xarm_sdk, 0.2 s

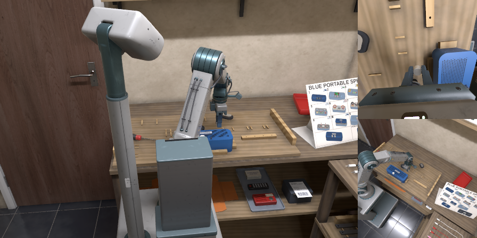R 484 -238 91, -1 0 -100, -100 2 1, 21. Base. Camera -734 58 820, 87 -7 -49, -10 -99 -2
arm.set_servo_cartesian([483.9, -237.8, 90.8, 179.5, 0.2, -91.0])
arm.set_gripper_position(162)
base.move(0.0, 0.0, 0.0)

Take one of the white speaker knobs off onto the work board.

arm.set_servo_cartesian([493.4, -242.8, 52.7, 179.9, -0.1, -91.1])
arm.set_gripper_position(2)
